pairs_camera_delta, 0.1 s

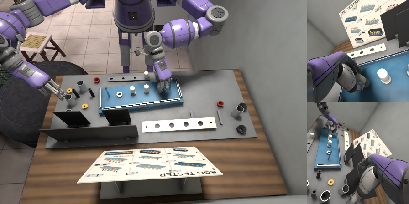R -404 -48 671, -1 49 87, 88 42 -23, 96, tips 15 -12 123, 23 106 124, 6 106 125, -10 40 66. L 34 -87 848, -2 50 86, -49 -76 43, 24, tips 15 -27 124, 24 -67 125, 6 -66 125, -10 -41 66. Base. Camera 797, 1 -49 -87

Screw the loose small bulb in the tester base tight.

R: position x=+1 y=+0 z=+0 thumb thumb_x=+0 thumb_y=+0 thumb_z=+0 index index_x=+0 index_y=+0 index_z=+0 middle middle_x=+0 middle_y=+0 middle_z=+0 ring ring_x=+0 ring_y=+0 ring_z=+0 | L: position x=+0 y=+0 z=+1 rotation rx=+0.5 ry=-1.5 rz=-3.4 grip=-8 thumb thumb_x=+0 thumb_y=-4 thumb_z=+0 index index_x=+0 index_y=+4 index_z=+0 middle middle_x=+0 middle_y=+5 middle_z=+0 ring ring_x=+0 ring_y=+0 ring_z=+0 | base forward=+0 left=+0 turn_left=+0.0
